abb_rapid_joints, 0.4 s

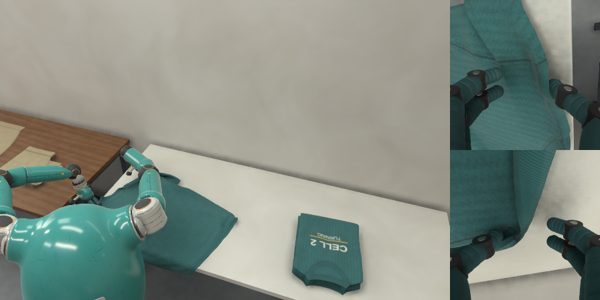R joints 83 20 -69 31 53 -68 -11, 704 -199 34, 37 -28 -89, 68 73 6, 50, tips 0 -34 146, 12 33 147, -12 33 147. L joints 89 41 -92 84 -69 63 99, 442 50 34, -23 -25 -94, 65 68 -34, 50, tips 0 34 146, 12 -33 147, -12 -33 147. Torso joints 479. Base. Camera -861 -317 1319, 79 -16 -60, -19 -98 2
T_ROB_R: MoveAbsJ [82.8,20.4,-69.1,31.3,53.4,-67.8,-11.3], vmax, fine, tool0;
T_ROB_R: g_MoveTo 50.5;
T_ROB_R: Set_thumb [0.0,-34.4,145.7];
T_ROB_R: Set_index [11.5,32.9,146.7];
T_ROB_R: Set_middle [-11.5,33.4,146.6];
T_ROB_L: MoveAbsJ [88.9,41.0,-91.8,84.1,-69.3,63.1,99.4], vmax, fine, tool0;
T_ROB_L: g_MoveTo 49.8;
T_ROB_L: Set_thumb [0.0,34.1,145.6];
T_ROB_L: Set_index [11.5,-32.8,146.7];
T_ROB_L: Set_middle [-11.5,-32.7,146.7];
Set_torso [479.0];
Set_base [0.0,0.0,0.0];

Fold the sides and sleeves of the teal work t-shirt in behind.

T_ROB_R: MoveAbsJ [85.0,18.9,-68.3,28.7,53.9,-68.9,-12.8], vmax, fine, tool0;
T_ROB_R: g_MoveTo 51.0;
T_ROB_R: Set_index [11.5,32.9,146.6];
T_ROB_R: Set_middle [-11.5,33.8,146.6];
T_ROB_L: MoveAbsJ [90.1,42.7,-90.9,84.4,-67.9,65.1,98.5], vmax, fine, tool0;
T_ROB_L: g_MoveTo 50.7;
T_ROB_L: Set_thumb [0.0,34.3,145.6];
T_ROB_L: Set_index [11.5,-33.6,146.3];
T_ROB_L: Set_middle [-11.5,-33.0,146.3];
Set_base [0.0,0.1,0.0];
